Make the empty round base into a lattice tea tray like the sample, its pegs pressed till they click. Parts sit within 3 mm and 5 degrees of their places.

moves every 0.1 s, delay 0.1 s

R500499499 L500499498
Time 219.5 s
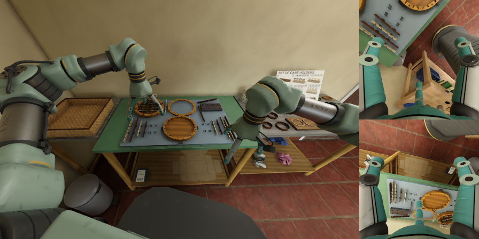C543 R555601318500600500403500526142t500418647i571541647m429541647e615552283 L458587360500600500597500474142t500582647i571459647m429459647e399537322 E515542

R500497499 L500496498
R500492498e499494501 L500492499e503494502
R500488498e500490500 L501488499e503490502
R500489498 L501488499
R501494499
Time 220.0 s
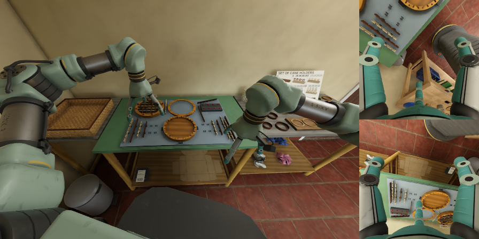C543 R555600318500600500403500526142t500418647i571541647m429541647e615552283 L458586360500600500597500474142t500582647i571459647m429459647e399537322 E515542

hold
hold
hold
hold
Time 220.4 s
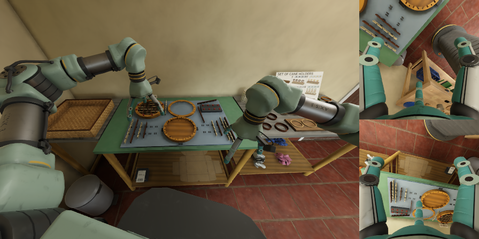C543 R555600318500600500403500526142t500418647i571541647m429541647e615552283 L458586360500600500597500474142t500582647i571459647m429459647e399537322 E515542

hold
B502499503
B505498511
R500499499 B511496522
L501500500 B517494533
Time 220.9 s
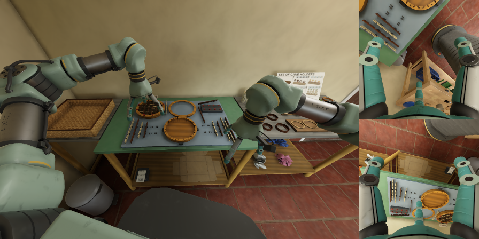C543 R555600319500600500403500526142t500418647i571541647m429541647e615552284 L458586360500600500597500474142t500582647i571459647m429459647e400537323 E515542

B523492543
B527490553
B532489561
B536488569
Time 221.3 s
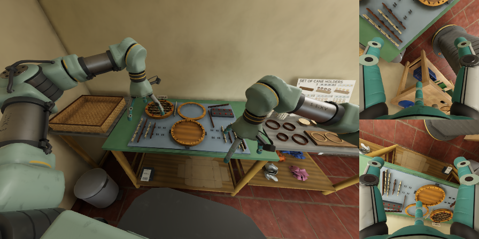C543 R555600319500600500403500526142t500418647i571541647m429541647e615552284 L458586361500600500597500474142t500582647i571459647m429459647e400537323 E515542

B538488574
B540487578
B542487581
B543486582
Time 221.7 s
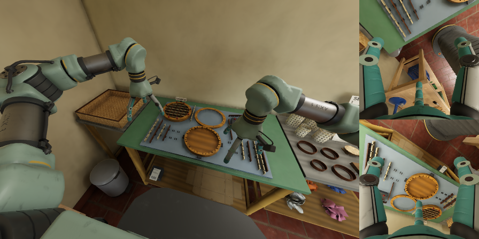C543 R555600319500600500403500526142t500418647i571541647m429541647e614552284 L458586360500600500597500474142t500582647i571459647m429459647e399537322 E515542

B542487581
B541487579
B539487575
B536488570
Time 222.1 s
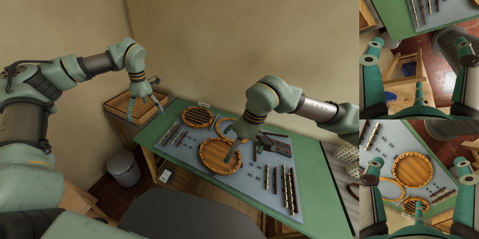C543 R555600318500600500403500526142t500418647i571541647m429541647e614552283 L458586360500600500597500474142t500582647i571459647m429459647e399537322 E515542

B532489563
B528491555
B524492546
B519493535
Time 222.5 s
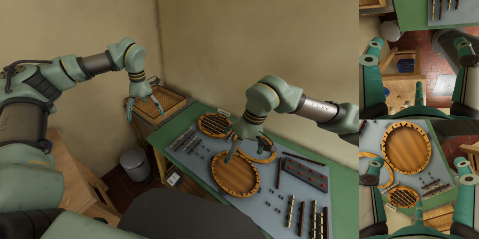C543 R555600318500600500403500526142t500418647i571541647m429541647e614552283 L458586360500600500597500474142t500582647i571459647m429459647e399537321 E515542

B512495524
B506498513
hold
hold
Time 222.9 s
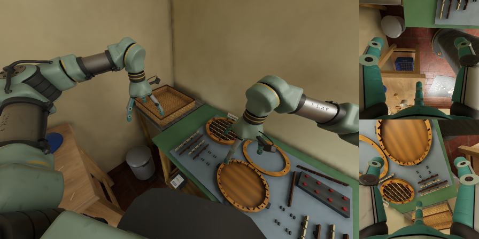C543 R554600318500600499403500526142t500418647i571541647m429541647e614552282 L458586359500600500597500474142t500582647i571459647m429459647e399537321 E515542

hold
hold
hold
hold
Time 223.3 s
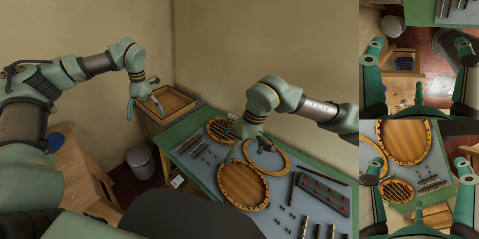C543 R555600318500600500403500526142t500418647i571541647m429541647e615552284 L458586360500600500597500474142t500582647i571459647m429459647e400537322 E515542

hold
hold
hold
E492502
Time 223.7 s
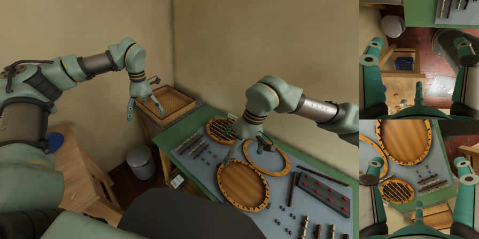C543 R555600318500600500403500526142t500418647i571541647m429541647e615552283 L458586360500600500597500474142t500582647i571459647m429459647e399537322 E515542

E469507
E436515
L501499499 E403523
E381528
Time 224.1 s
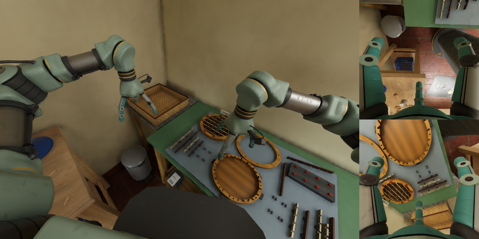C544 R545600324500600500401500516142t500418647i571541647m429541647e608552295 L445586356500600500599500484142t500582647i571459647m429459647e390537312 E509543

E374530
E385527
E412521
E447512
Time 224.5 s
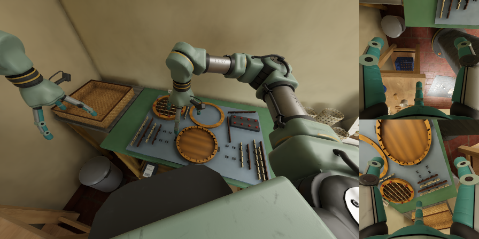C552 R488597336500600500408500461142t500418647i571541647m429541647e556549345 L386583310500600500592500539142t500582647i571459647m429459647e363534244 E477551

hold
hold
hold
hold
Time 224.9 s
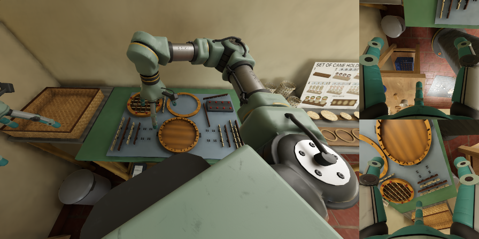C553 R474596334500600500413500450142t500418647i571541647m429541647e541548352 L377583296500600500586500550142t500582647i571459647m429459647e362533227 E470553

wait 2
R499499500500498500500t500506500i495497500m505497500 L501499497
R495499500500494500500t500512500i490494500m510494500 L500499492
R486499501500484500500t500511500i490494500m510494500 L498499482
R477499501501474501500t500509499i491495499m509495499 L496498470
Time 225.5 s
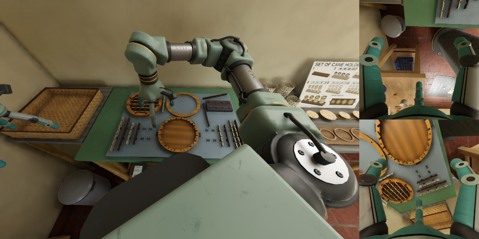C553 R473596335500600500416500446130t500427647i563536647m437536647e540548352 L376583294500600500586500551142t500582647i571459647m429459647e362534226 E470553

R468499502501464501500t500506500i491495500m509495500 L494498458
R463499502501458501500t500505500i490495500m510495500 L493498449
R460498503501455501500t500506500i490494500m510494500 L492499445
R459498503501454501500t500507500i490494500m510494500 L492499444
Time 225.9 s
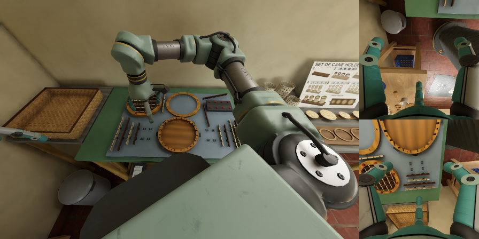C553 R462597336500600500444500417107t500435647i552530647m448530647e532545352 L374582280500600500586500551142t500582647i571459647m429459647e360534214 E470553

R459500504501453501500t500508500i490494500m510494500 L492499444
R460503504502453501500t500508500i490494500m510494500 L493499445
R460512504502453501500t500508500i490494500m510494500 L494498450
R460522504502453501500t500508500i490494500m510494500 L495498457
